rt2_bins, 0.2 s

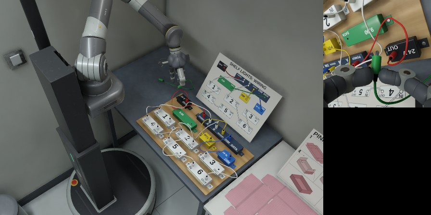R 491 -106 997, -13 -45 -89, 44 77 -45, 6, tips 0 -17 158, 30 94 176, 0 12 161, -30 95 176. Base. Camera -321 -952 2187, 40 50 -76, 78 -63 0

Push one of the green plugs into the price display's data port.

0 122 113 128 116 106 115 255 128 128 128 128 128 128 128 128 128 128 128 128 128 128 128
